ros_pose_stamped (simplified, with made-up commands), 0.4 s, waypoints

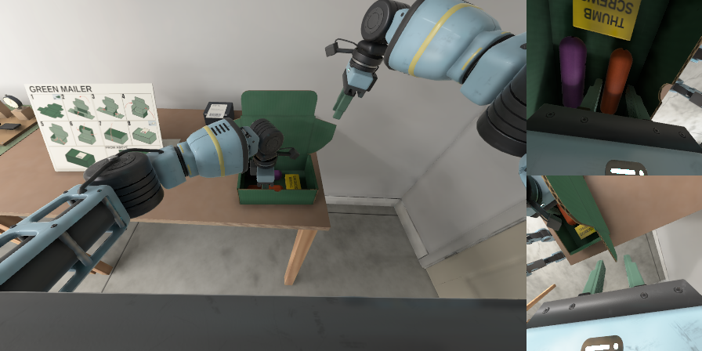R 651 -208 248, 3 19 -98, 98 -22 -1, 34. L 533 -1 34, 0 0 -100, -100 -1 0, 42. Base. Camera 135 1 544, 66 1 -75, 1 -100 0
right_pose: {position: {x: 0.6511, y: -0.2083, z: 0.2477}, orientation: {x: -0.778, y: -0.621, z: -0.071, w: 0.065}}
right_gripper: {position: 0.0341}
left_pose: {position: {x: 0.5333, y: -0.0007, z: 0.0339}, orientation: {x: 0.712, y: -0.703, z: 0.000, w: 0.003}}
left_gripper: {position: 0.0424}
base: {forward: 0.0000, left: 0.0000, turn_left: 0.000}

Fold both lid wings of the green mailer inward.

right_pose: {position: {x: 0.6510, y: -0.2082, z: 0.2478}, orientation: {x: -0.778, y: -0.621, z: -0.071, w: 0.065}}
left_pose: {position: {x: 0.5392, y: 0.0102, z: 0.1280}, orientation: {x: 0.718, y: -0.696, z: 0.007, w: 0.008}}
left_gripper: {position: 0.0344}
